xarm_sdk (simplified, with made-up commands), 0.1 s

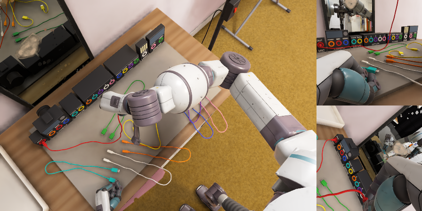R 657 -2 294, 15 -24 -96, 88 47 2, 0, tips 21 46 153, 24 71 155, 9 56 79. L 484 237 -5, 13 -59 -80, -95 17 -28, 0, tips 48 -78 126, 30 -53 80, 8 -50 80. Base. Camera 374 84 1095, 22 -22 -95, -70 -71 0
right.set_servo_cartesian([657.2, -1.6, 294.2, 178.8, 16.4, 117.8])
right.set_gripper_position(0)
right.move_thumb(21.2, 46.2, 153.0)
right.move_index(24.0, 71.0, 155.5)
right.move_middle(8.8, 56.0, 78.5)
left.set_servo_cartesian([483.5, 236.6, -4.9, -161.0, -32.1, -110.8])
left.set_gripper_position(0)
left.move_thumb(47.8, -78.5, 126.5)
left.move_index(29.6, -52.8, 80.1)
left.move_middle(7.7, -49.8, 79.8)
base.move(0.0, 0.0, 0.0)

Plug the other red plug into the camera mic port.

right.set_servo_cartesian([673.4, 48.5, 317.7, 178.4, 14.6, 124.3])
right.move_thumb(24.2, 67.7, 144.5)
right.move_index(28.0, 49.5, 147.0)
right.move_middle(8.8, 56.0, 78.4)
left.set_servo_cartesian([482.1, 236.2, -15.1, -161.7, -33.7, -110.0])
left.move_thumb(46.5, -79.1, 125.7)
left.move_index(29.7, -52.7, 79.8)
left.move_middle(7.6, -48.0, 79.9)
